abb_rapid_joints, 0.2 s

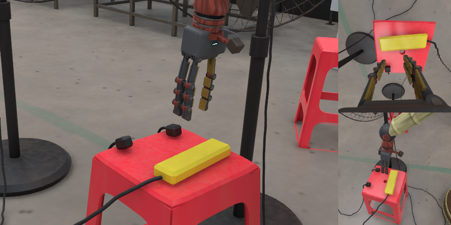R joints -2 52 27 49 -1 45 5, 822 30 581, 12 0 -99, 4 100 0, 57. Torso joints 13. Camera 211 810 962, 61 -70 -38, -74 -67 5
MoveAbsJ [-2.3,52.0,27.0,49.0,-0.6,45.0,5.0], vmax, fine, tool0;
g_MoveTo 57.0;
Set_torso [13.3];

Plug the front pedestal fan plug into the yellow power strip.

MoveAbsJ [-0.3,61.4,21.4,40.0,-0.3,48.4,3.3], vmax, fine, tool0;
